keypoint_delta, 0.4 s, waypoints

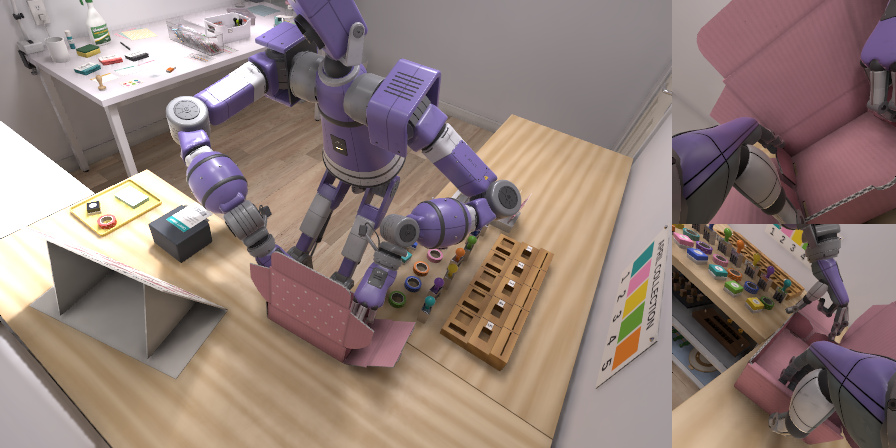R -53 795 593, -2 100 1, 90 2 -43, 32, tips 15 25 124, 24 73 126, 7 72 125, -10 40 66. L 126 771 505, -6 99 -13, 43 14 89, 96, tips 15 19 119, 24 -106 124, 6 -106 125, -10 -40 66. Base. Camera 838, 6 69 72, 100 -9 0

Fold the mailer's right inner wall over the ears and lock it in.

R501498499510502496496500503t500508500i500498500m500500501r500500500 L500506498500497500504503508t500498501i500500500m500505502r500500500 B500500500
